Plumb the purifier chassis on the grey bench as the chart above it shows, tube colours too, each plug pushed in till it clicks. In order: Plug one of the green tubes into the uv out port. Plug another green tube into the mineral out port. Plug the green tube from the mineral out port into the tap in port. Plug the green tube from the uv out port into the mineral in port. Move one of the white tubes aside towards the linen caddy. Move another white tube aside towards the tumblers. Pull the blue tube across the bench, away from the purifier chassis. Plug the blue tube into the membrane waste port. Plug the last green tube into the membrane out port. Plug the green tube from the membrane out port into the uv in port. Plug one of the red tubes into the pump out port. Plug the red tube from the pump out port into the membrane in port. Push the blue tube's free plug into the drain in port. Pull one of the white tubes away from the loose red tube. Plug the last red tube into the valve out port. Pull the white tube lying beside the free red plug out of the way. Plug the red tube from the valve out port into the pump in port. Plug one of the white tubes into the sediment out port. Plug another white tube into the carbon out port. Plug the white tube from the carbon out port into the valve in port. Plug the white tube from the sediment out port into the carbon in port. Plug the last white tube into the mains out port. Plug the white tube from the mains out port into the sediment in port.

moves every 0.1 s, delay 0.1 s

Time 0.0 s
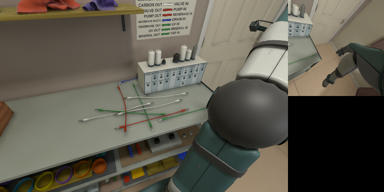C540 R612556368499600501571500570096t515488623i521606624m504606625e535532285 E477540

hold
R500498500
R500494500e500494500
R500488500e500486500
R500481500e500480500
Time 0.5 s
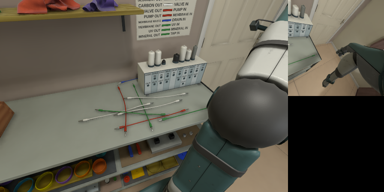C540 R612556368499600501571500570096t515488623i521606624m504606625e535533285 E477540

R500476500e501479501
R500473500e502479502
R500475500e501479501
R500479500e500479500
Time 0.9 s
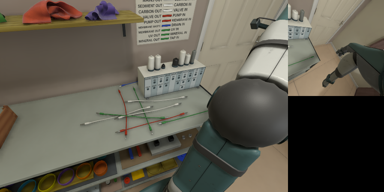C540 R612554369499600501571500570096t515488623i521606624m504606625e536533286 E477540

R500480500e500479500
R500479500e500479500
R500480500e500479500
R500480500e500479500
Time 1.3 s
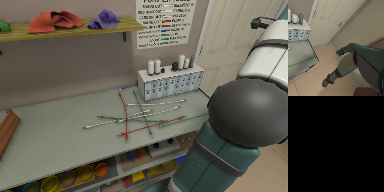C540 R612554369499600501571500570096t515488623i521606624m504606625e536533286 E477540

R500479500e500479500
R500479500e500479500
R500479500e500479500
R500480500e500479500
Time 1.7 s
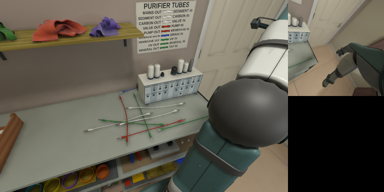C540 R612554369499600501571500570096t515488623i521606624m504606625e536533286 E477540

R500480500e500479500
R500480500e500479500
R500481500e499479499
R500487500e498480498
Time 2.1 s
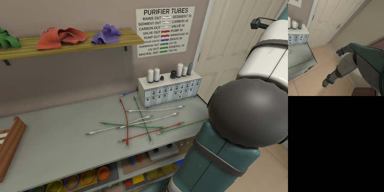C540 R612555369499600501571500570096t515488623i521606624m504606625e536533286 E477540

R500494500
hold
hold
hold
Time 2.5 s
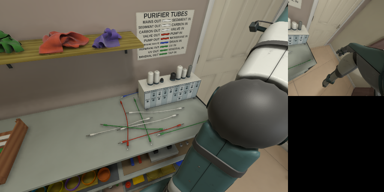C540 R612556369499600501571500570096t515488623i521606624m504606625e535532285 E477540

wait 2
Ri498500500m500487500
Ri496500500m500461491
Ri495500500m501443468
Rm502453453
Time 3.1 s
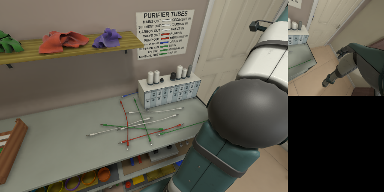C540 R612556369499600501571500570089t515488623i518605624m504580622e535532285 E477540

Ri498500500m502476459
hold
hold
hold
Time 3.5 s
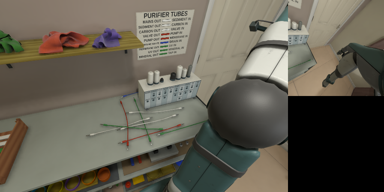C540 R612556369499600501571500570071t515488623i516605624m506544575e535532285 E477540

E506502
E527508
E556517
E582525
E589527
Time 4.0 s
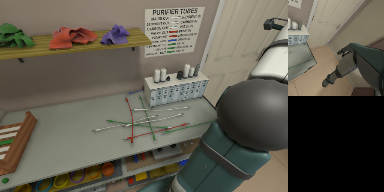C542 R624556358499600501577500564072t515488623i516605624m506543575e540532282 E482542

E574523
hold
hold
hold
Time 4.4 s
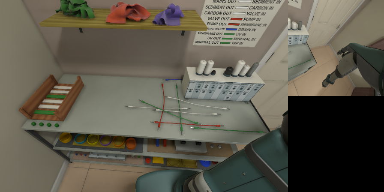C547 R657554313500600501593500536072t515488623i516605624m506543575e554530268 E501548

hold
hold
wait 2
B500500499
B500500495
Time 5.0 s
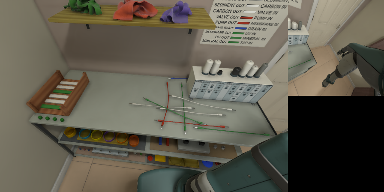C548 R659554309500600501594500533072t515488623i516605624m506543575e555530267 E502548

B500500488
B499500480
B499500473
R500500499 B499500467
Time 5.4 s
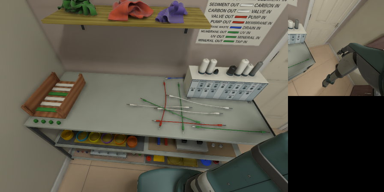C548 R659554309500600501594500533072t515488623i516605624m506543575e554530267 E502548

B499500461
B499500455
R501499499 B499500449
B498500443
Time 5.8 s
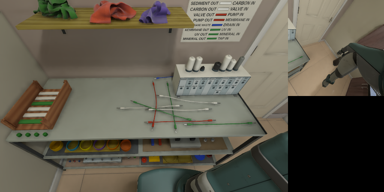C548 R659554309500600501594500533072t515488623i516605624m506543575e554530267 E502548

B498500437
R500500499 B498500433
B498500429
B498500426
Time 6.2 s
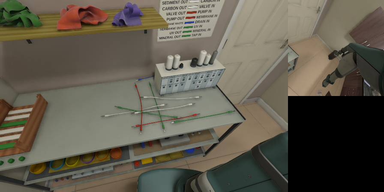C548 R660554309500600501594500533072t515488623i516605624m506543575e554530267 E502548

B498500422
B498500419
B498500416
B498500414
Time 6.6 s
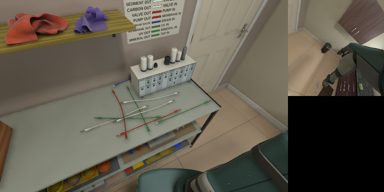C548 R660554309500600501594500533072t515488623i516605624m506543575e554530267 E502548

B497500413
B497500412
B497500412
B498500412
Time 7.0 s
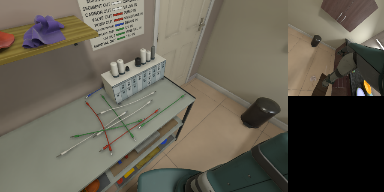C548 R660554309500600501594500533072t515488623i516605624m506543575e554530267 E502548

B498500413
B498500414
R500500499 B497500416
B497500419
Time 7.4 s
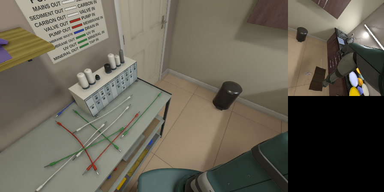C548 R660554309500600501594500533072t515488623i516605624m506543575e554530267 E502548

B498500422
B498500425
B498500430
B498500433
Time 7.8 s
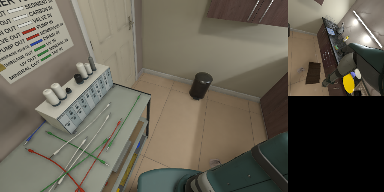C548 R660554309500600501594500533072t515488623i516605624m506543575e554530267 E502548

B498500438
R500500501 B498500444
B498500450
B499500455
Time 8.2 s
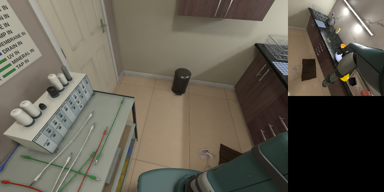C548 R660554309500600501594500533072t515488623i516605624m506543575e554530267 E502548

B499500461
B499500469
B499500476
R499500500 B500500482
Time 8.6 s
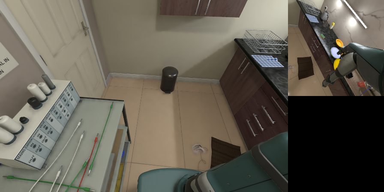C548 R660554309500600501594500533072t515488623i516605624m506543575e554530267 E502548

B500500488
B501500495
B509500499
B524500500
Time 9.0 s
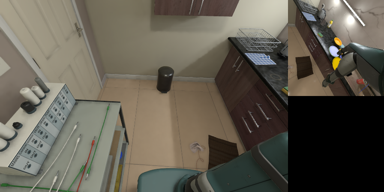C548 R659554309500600501594500533072t515488623i516605624m506543575e554530267 E502548

B539500501
B550500501
B553500501
B548500500
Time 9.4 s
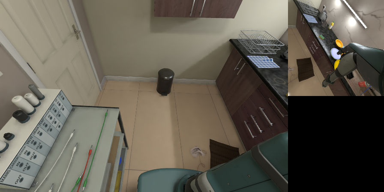C548 R659554309500600501594500533072t515488623i516605624m506543575e554530263 E502548

B536500500
B520500500
R500499497 B506500502
B500500507
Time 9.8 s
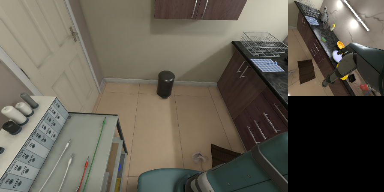C548 R659554309500600501594500533072t515488623i516605624m506543575e554530266 E502548

B501500513
B504500521
B505500528
B506500535
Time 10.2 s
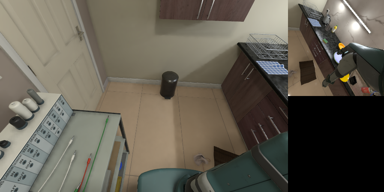C548 R659554309500600501594500533072t515488623i516605624m506543575e555530266 E502548

B507500542
R499500501 B508501548
B509501554
B510501559
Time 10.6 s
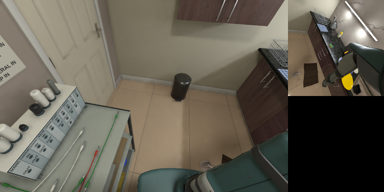C548 R659554310500600501594500534072t515488623i516605624m506543575e555530266 E502548

B511501564
R500500501 B512501569
B512501573
B513501577
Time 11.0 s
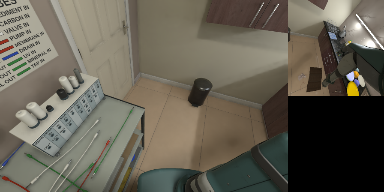C548 R659554310500600501594500534072t515488623i516605624m506543575e555530266 E502548

B514501580
B514501583
B514501585
B514501586
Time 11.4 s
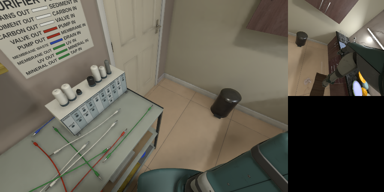C548 R659554310500600501594500534072t515488623i516605624m506543575e555530265 E502548

B515502587
B515502588
B515502587
B514502585
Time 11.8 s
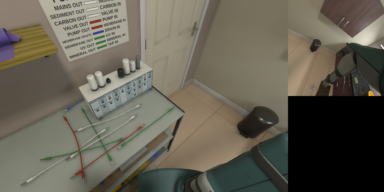C548 R659554310500600501594500534072t515488623i516605624m506543575e555530265 E502548

B514502584
B514502582
B514501580
B513501577
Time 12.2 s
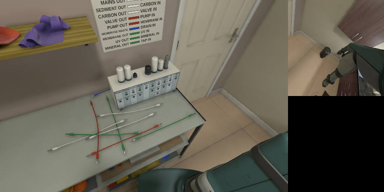C548 R659554310500600501594500534072t515488623i516605624m506543575e555530265 E502548

B512501574
B511501570
B511501565
B510501560
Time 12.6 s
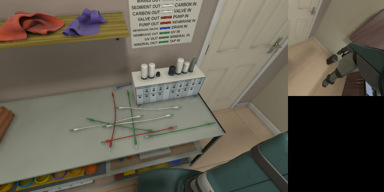C548 R659554310500600501594500534072t515488623i516605624m506543575e555530266 E502548

B509501554
B508501548
B507501543
B506501536
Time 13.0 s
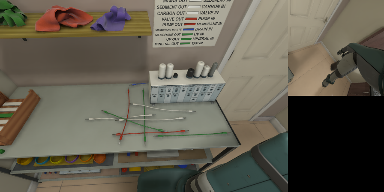C548 R659554310500600501594500534072t515488623i516605624m506543575e555530266 E502548

R500500500 B505501530
B504501522
B502501516
R501500499 B501501508
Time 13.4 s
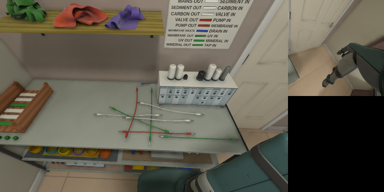C548 R659554310500600501594500534072t515488623i516605624m506543575e555530266 E502548

hold
hold
hold
B500500500
R500496500e500496500
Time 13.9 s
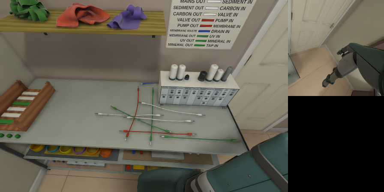C548 R659554309500600501594500533072t515488623i516605624m506543575e555530267 E502548

R500489500e500489500
R500482500e500482500
R500476500e501479500
R500472500e502478501
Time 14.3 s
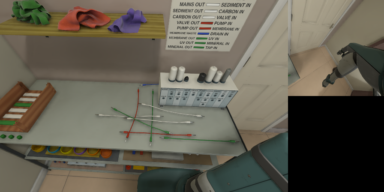C548 R659553309500600501594500533072t515488623i516605624m506543575e555531267 E502548

R500475500e501478500
R500478500e500478500
R500479500e500478500
R500479500e500478500
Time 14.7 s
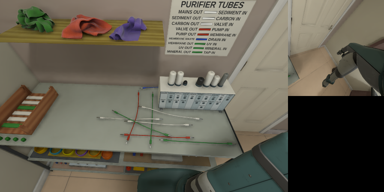C548 R659552309500600501594500533072t515488623i516605624m506543575e555531267 E502548

R500478500e500478500
R500478500e500478500
R500480500e500478500
R500484500e498478499
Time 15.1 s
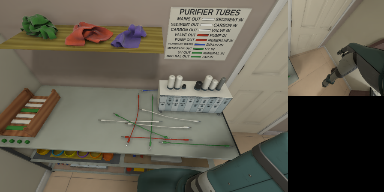C548 R660552309500600501594500533072t515488623i516605624m506543575e555531267 E502548

R500490500e498484499
hold
hold
hold
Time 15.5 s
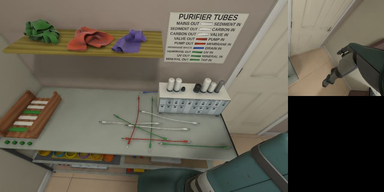C548 R660554309500600501594500533072t515488623i516605624m506543575e555530267 E502548

hold
R502510510500499500500t500505501i499495501
R505523521501497500500t500511501i499489501
R507535533501495500500t500514501i500487501
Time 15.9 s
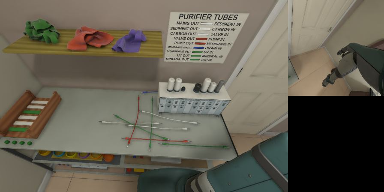C548 R660557312500600501594500535067t515490624i515602625m506543575e555530267 E502548

R508540539502495499500t500512498i500487495
R506544542502495499500t500511493i500487488
R503545542502495499500t500513484i501487483
R500547543502494499500t500510484i501490487
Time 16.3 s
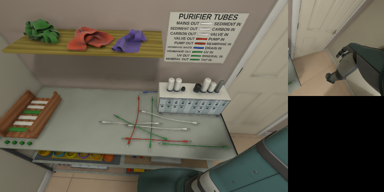C548 R663574327500600503591499541041t516507620i515583617m506543575e559531270 E502548

R497547543502494499500t501511489i502490494
R493547541502495500500t501511495i501490498
R489547540503495500500t501510499
R486547539503495500500t501509500i500495500
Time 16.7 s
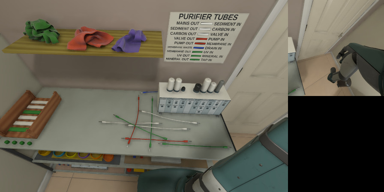C548 R662594344500600506587497549020t517521607i517570608m506543575e564533276 E502548

R483547537502494500500t500501500i500498500
R480547535502494500500t500503498i501492497m500500497
R477547534503494500500t500500499i500498500m500500499
R473548532503494500500t501502500
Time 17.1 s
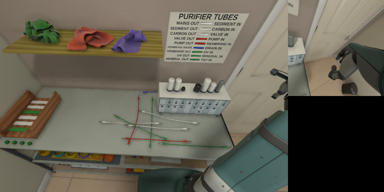C548 R655614359499600508583496556012t517527606i518564606m506543573e568535282 E502548

R471547530503494500500t501505499i501496499
R469546528502494500500t501512496i502489495m500500497
R466546525502494501500t500501500i500501500m500500501
R463546522503494501500i499505502
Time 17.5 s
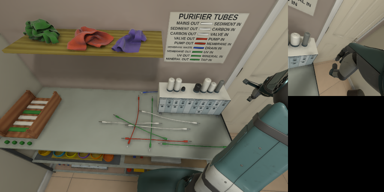C548 R643634372498599511578494562001t518534604i519557604m506543572e570538289 E502548

R461545520503494500500
R459544517503494500500t500497501
R457544514502494501500
R455542510502494501500
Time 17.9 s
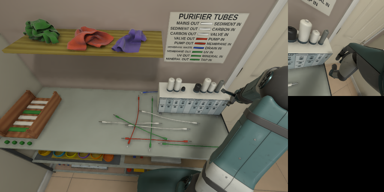C548 R627653379497599515572492569009t518530606i518564607m506543574e571542298 E502548

R453541506502494501500
R451539501502494501500
R450538497502494501500
R449536495503494501500
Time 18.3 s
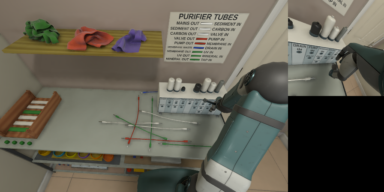C548 R607670381494598517566491575009t518529606i518564607m506543574e570546306 E502548

R448535492502493502500
R447533489501493502500
R447531486500493503500
R448528481498493503500
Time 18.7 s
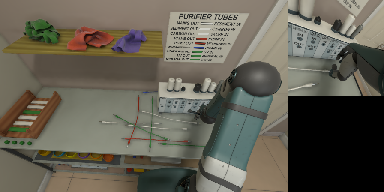C548 R586684377491598519559490580009t518529606i518564607m506543574e567552315 E502548

R448525475497493504500
R450520470495493504500
R451516467493493505500
R452516465492493505500
